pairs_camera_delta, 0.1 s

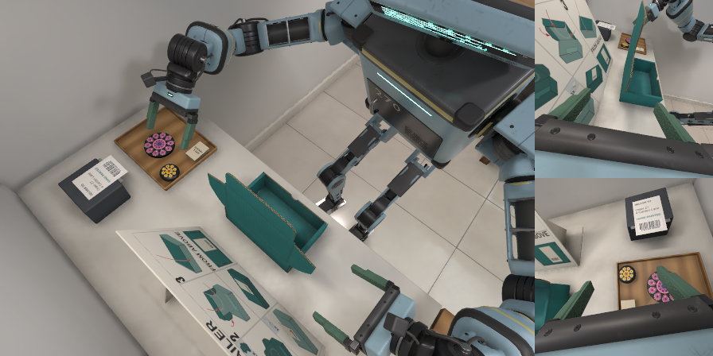R -258 -112 823, -35 85 38, -82 -48 31, 110. L 137 221 608, -65 -29 70, 69 -61 39, 110. Base. Camera 811, 6 -50 -87

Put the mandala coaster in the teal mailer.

R: position x=-18 y=-21 z=+26 rotation rx=+4.8 ry=+5.6 rz=+6.8 | L: position x=+0 y=+0 z=+0 | base forward=+0 left=+0 turn_left=+0.0
